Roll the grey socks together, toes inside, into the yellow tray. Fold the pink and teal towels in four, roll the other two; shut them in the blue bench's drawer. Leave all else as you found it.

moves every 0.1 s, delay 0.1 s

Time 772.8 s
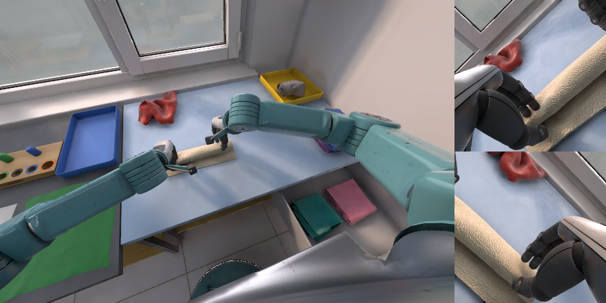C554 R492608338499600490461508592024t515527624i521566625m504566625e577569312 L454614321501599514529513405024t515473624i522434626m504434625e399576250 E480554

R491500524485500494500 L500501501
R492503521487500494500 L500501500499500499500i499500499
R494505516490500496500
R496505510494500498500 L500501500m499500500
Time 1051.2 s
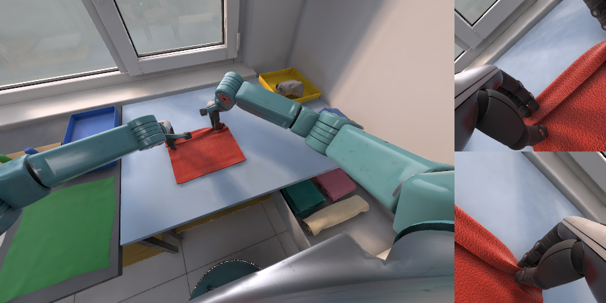C554 R487616366500599487460512591000t515537626i521552626m504552626e560571314 L448616343504600508533506406024t515473624i521434626m504434625e403558265 E480554

R500501499
R500501499
hold
R501501498
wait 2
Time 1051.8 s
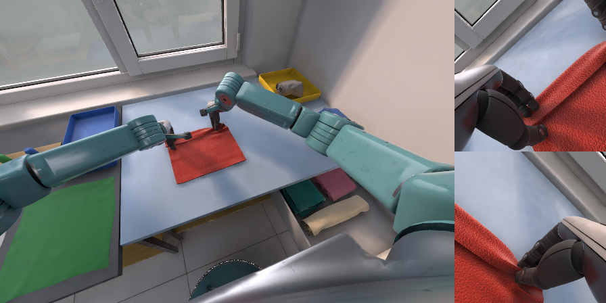C554 R487616365500599487460512591000t515537626i521552626m505552626e560571313 L448616343504600507533506406024t515473624i521434626m504434625e403558265 E480554

R500501499
Lm501499499
hold
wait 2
L499497501497500499500m499500501
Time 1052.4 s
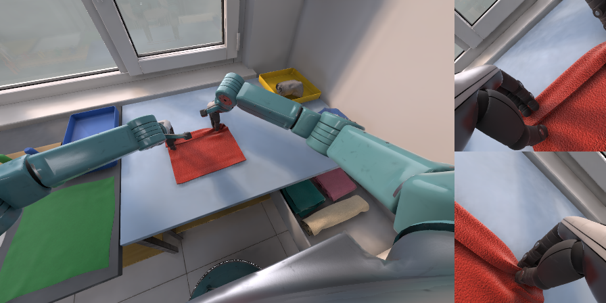C554 R487616365500599487460512591000t515537626i521552626m505552626e561571313 L448616343504600507533506406024t515473624i521434626m505433624e403558265 E480554

L498494501494501499500
L498491503492502499500t500498500i500503500m499499501
L498491506490503498500t500500501i500500499m500501500
L498492510490502497500i500499500
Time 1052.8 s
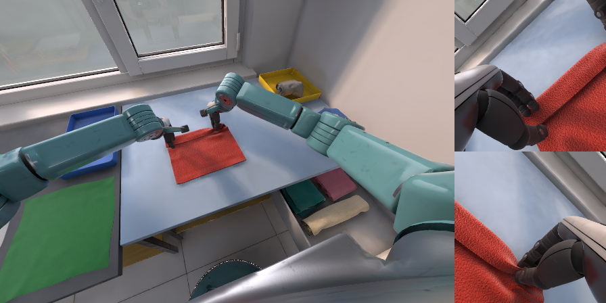C554 R487616365500599487460512591000t515537626i521552626m505552626e561571313 L448613344506600498531497405023t515472624i521435626m504433625e403555266 E480554

L499494513490501497500t500501500
L500496514491500498500
L501497514492500498500
L499499514493500498500
